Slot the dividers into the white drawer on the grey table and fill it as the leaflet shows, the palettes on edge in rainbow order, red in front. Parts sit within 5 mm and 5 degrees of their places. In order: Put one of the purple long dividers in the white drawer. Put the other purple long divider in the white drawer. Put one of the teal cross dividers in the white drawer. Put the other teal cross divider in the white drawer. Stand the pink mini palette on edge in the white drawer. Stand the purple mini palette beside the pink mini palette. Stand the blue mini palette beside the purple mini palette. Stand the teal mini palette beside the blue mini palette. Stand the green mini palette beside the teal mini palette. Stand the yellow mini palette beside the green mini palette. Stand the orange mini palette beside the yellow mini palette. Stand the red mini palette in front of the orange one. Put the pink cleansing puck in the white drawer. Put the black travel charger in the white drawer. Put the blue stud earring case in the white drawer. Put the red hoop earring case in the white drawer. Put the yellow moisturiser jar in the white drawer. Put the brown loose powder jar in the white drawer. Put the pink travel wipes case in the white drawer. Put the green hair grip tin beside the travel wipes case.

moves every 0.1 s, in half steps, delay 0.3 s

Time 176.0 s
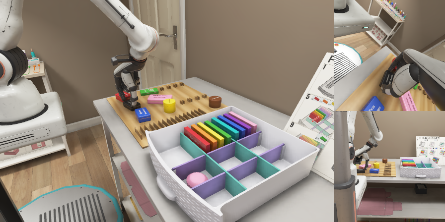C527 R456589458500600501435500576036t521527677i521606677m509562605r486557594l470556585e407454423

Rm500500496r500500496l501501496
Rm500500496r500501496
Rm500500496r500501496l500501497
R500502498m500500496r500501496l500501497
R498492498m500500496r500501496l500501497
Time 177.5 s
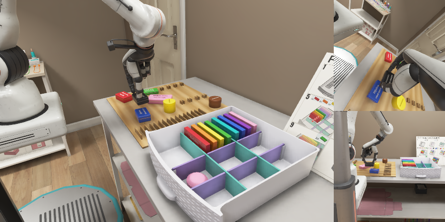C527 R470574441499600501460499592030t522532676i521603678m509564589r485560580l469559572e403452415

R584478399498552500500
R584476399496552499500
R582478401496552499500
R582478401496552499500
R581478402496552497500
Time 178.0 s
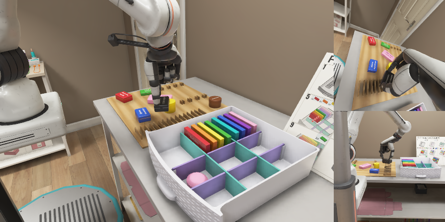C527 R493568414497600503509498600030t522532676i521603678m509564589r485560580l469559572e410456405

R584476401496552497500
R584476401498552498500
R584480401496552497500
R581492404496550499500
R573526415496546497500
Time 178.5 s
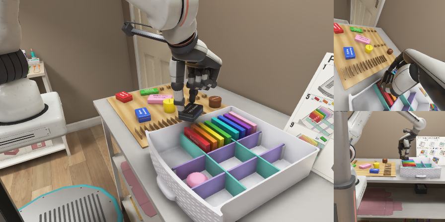C527 R515562386496600503555499583030t522532676i521603678m509564589r485560580l469559572e416462395

R559564433496536497500
R534584462496522497500
R515584487497510495500
R502562500
R500538502
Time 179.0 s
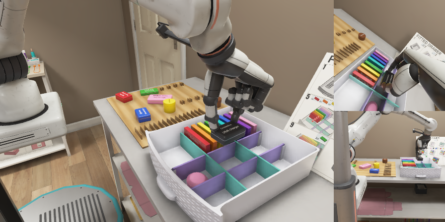C527 R535567362495600505585501552030t522532676i521603678m509564589r485560580l469559572e426474385

R500516502
hold
hold
hold
hold
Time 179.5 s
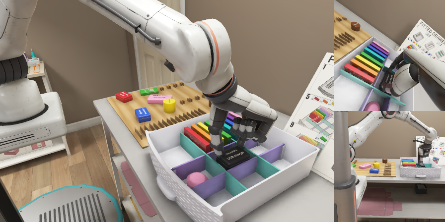C527 R538582360497600504587500549030t522532676i521603678m509564589r485560580l469559572e429478383

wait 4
R495496503
hold
hold
hold
R498508502498500500500
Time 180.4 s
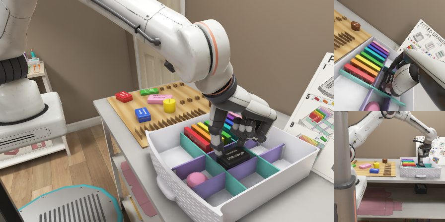C527 R538582360497600504587500549030t522532676i521603678m509564589r485560580l469559572e429478383

R496518501498502500500
R496522501
R498516500
R498508500
hold
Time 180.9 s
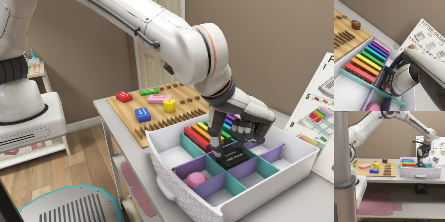C527 R537584360497600503588501548030t522532676i521603678m509564589r485560580l469559572e429478384

hold
R500494502r500501499
Rt500509499i501491499m500499503r500500502l501499502
Rt500501500i500497500m500497510r500499505l502497505
R498498502t500496500i500502500m500500511r500499509l501497509
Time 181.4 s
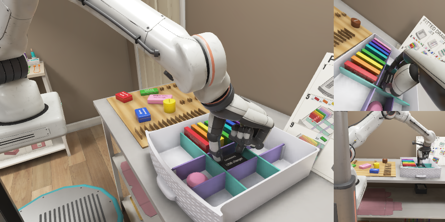C527 R537586360497600503588501548030t522532676i521603678m509564589r485560580l469559572e430479383

Rt500496500i500503500m500500509r500498506l500498506
R498494502t500496500m500500503r500499503
R498486500m500500503r500500503l500500502
R498474500m500499504r500500503l501500502
R498458502r500500503l501500502
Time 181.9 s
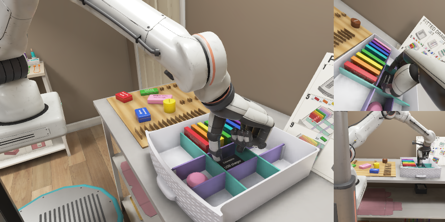C527 R538586360498600503588501548034t521529676i521604678m509563601r486558588l469556581e430479383

R498446502r500499502l501500502
R498452502r500499502
R498468500r500499502
R498486502l500500501
hold
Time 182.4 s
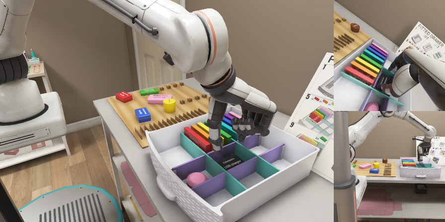C527 R538576361498600503588500548034t522528676i521605678m509562605r486558592l470556584e428476384

hold
hold
hold
hold
hold
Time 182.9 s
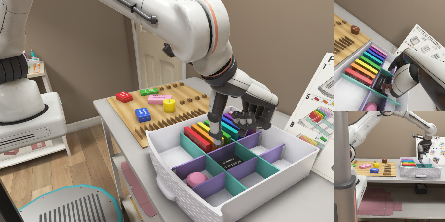C527 R538574361498600503588501548035t522528676i521605678m509562606r486557594l469556585e427475385

R496486501t500499500i500501500
R491474506500496500500
R472476527500484498500
R453490551500472498500
R432496574500460498500
R419498587500452500500
R411500596500448500500
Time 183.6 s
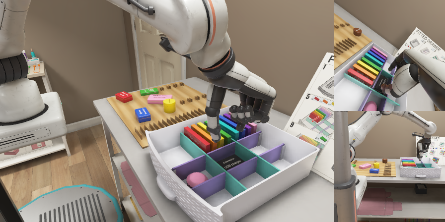C527 R535570363498600503585500553036t522527676i521606678m509562606r486557594l469556585e425472386

R408502597502446500500
R406502599502444502500
R407500603502444502500
R408500601502446502500
R408502597502446502500
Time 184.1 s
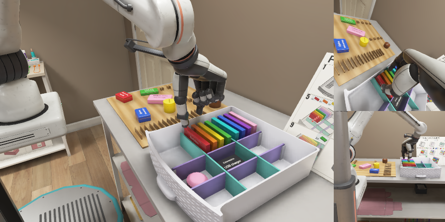C527 R514571386500600501555499584036t522527676i522606678m509562606r486557594l469556585e416462395

R406502599502444502500
R408502597502446502500
R408502597504446503500
R416508589503450505500
R437532567501462504500
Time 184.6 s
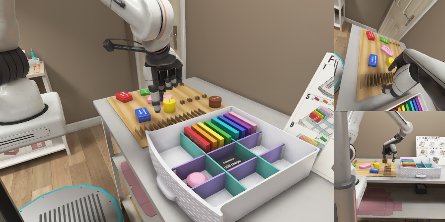C527 R489571413501600500505500600036t522527676i522606678m509562606r486557594l469556585e406455405

R463554539502478502500
R482552519
R493534505
R498516500502500500500
hold
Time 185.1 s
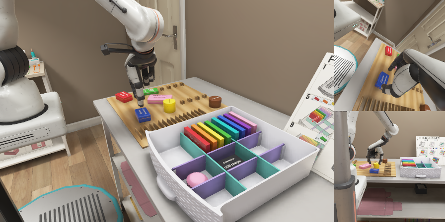C527 R471578433501600500467501594036t522527676i522606678m509562606r486557594l469556585e403453413

hold
hold
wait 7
R500512498
R498522498
R498526500
